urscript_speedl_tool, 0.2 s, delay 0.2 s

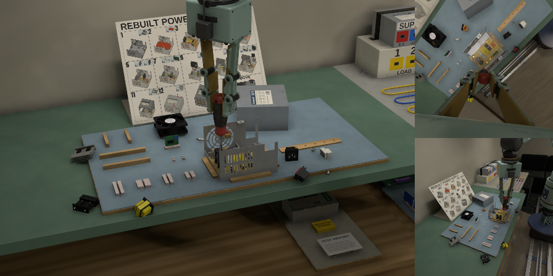R 10 608 1345, -1 100 1, 79 1 -62, 30. Base. Camera 816, -2 46 89, 100 3 0

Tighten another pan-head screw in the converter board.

speedl(in_tool([0.000, 0.000, 0.000, 0.00, 0.00, 0.00]), a=5)
rq_move(224)
set_base([0.000, 0.000, 0.00])
